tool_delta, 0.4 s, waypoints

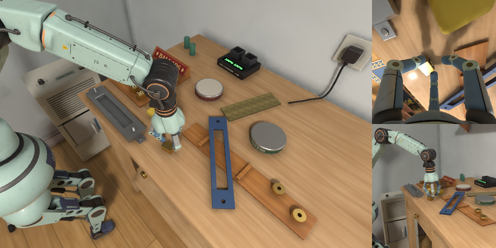R -48 559 388, 4 100 4, 100 -3 -8, 37, tips 0 -28 146, 22 13 145, -22 13 145. Base. Camera 1577, 0 78 63, 100 0 0

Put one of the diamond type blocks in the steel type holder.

R500500510500500500506t500498501i503502502m497502502
